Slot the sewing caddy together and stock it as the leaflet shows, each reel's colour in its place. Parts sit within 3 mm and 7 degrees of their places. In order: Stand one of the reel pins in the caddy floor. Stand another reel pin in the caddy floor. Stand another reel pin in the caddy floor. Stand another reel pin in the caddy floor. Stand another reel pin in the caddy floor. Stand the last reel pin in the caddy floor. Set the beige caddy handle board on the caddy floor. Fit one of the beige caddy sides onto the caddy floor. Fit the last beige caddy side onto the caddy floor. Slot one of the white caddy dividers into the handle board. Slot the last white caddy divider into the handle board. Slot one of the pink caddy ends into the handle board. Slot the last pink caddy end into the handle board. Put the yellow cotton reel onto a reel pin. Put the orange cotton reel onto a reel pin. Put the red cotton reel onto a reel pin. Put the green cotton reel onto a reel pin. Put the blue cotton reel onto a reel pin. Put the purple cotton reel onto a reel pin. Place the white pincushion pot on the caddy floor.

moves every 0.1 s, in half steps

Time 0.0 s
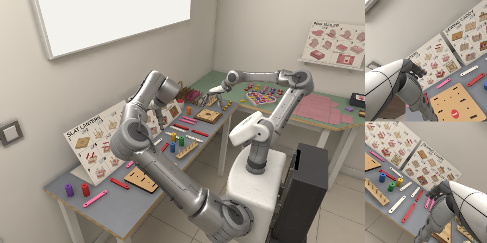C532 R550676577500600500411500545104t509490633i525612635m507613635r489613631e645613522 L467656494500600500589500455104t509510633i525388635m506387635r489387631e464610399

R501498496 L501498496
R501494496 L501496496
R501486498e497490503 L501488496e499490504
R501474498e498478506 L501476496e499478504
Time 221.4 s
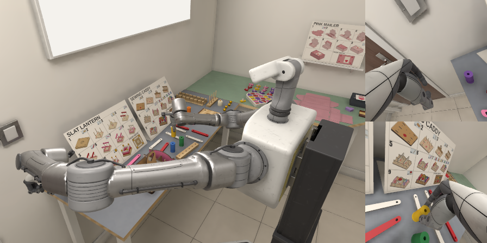C532 R490705561500600500483500599012t515531634i516570635m507549567r489540567e578682548 L370689418500600500597500478007t517466623i518433624m507453580r489457571e451607352

R469474438e448492478
R460470423498498499500e442458499
R456468416e440416523
R458468418e435404520
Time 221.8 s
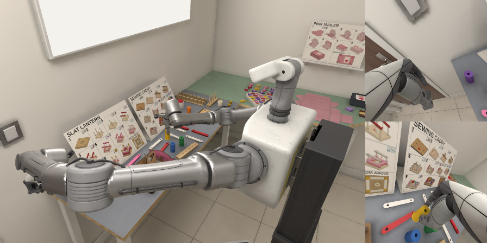C532 R481699545500600500482500598012t515531634i516570635m507549567r489540567e567673548 L370689418500600501597500478007t517466623i518433624m507453580r489457571e451607352

R459470419498498501500e432412505
R459470414e431424488
R457472414e429436473
R457476414498498499500e430448461
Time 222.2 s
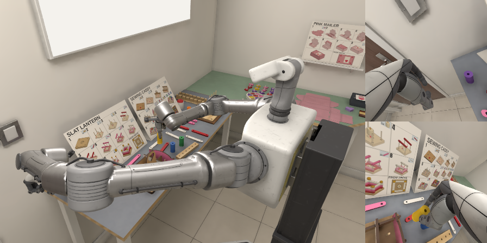C532 R471693526500600500481500598012t515531634i516570635m507549567r489540567e552656546 L370689418500600500597500478007t517466623i518433624m507453580r489457571e451607352

R457480414e431448455
R455482413498498501500e432436453
R455488413498498501500e435426450
R457496414e439426442
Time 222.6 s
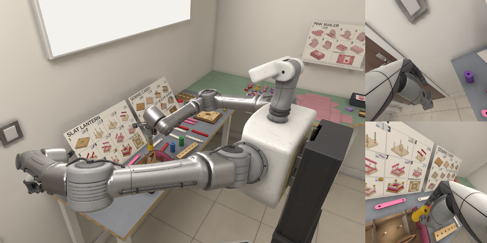C532 R460691507500600499480501598012t515531634i516570635m507549567r489540567e537643536 L370689418500600500597500478007t517466623i518433624m507453580r489457571e451607352

R461512419498498501500e444434438
R467526431e452444438
R479534455e469468452
R491536479498498501500e484494473
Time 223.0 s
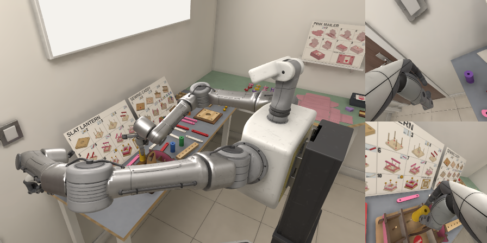C532 R452696493500600499479501598012t515531634i516570635m507549567r489540567e527631524 L370689418500600501597500478007t517466623i518433624m507453580r489457571e451607352

R500522494e496508491
hold
R504498501500500500500
hold
